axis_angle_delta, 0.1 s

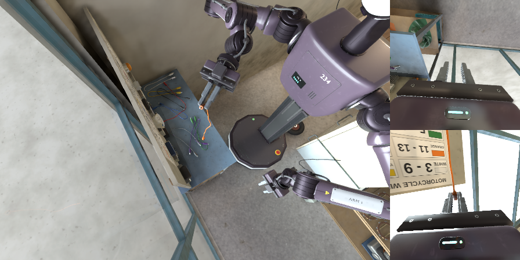R 544 -77 621, 85 47 -24, -47 88 3, 11. L 407 269 165, 30 0 -96, 0 100 0, 30. Base. Camera 677 137 1125, -12 -29 -95, -87 50 -4

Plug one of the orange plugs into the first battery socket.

right position: -0.8 -0.1 -3.5; rotation: 0.03 0.78 -0.63 4.8; gripper: 0.0
left position: 0.0 0.0 0.0
base: 0.0 0.0 0.0
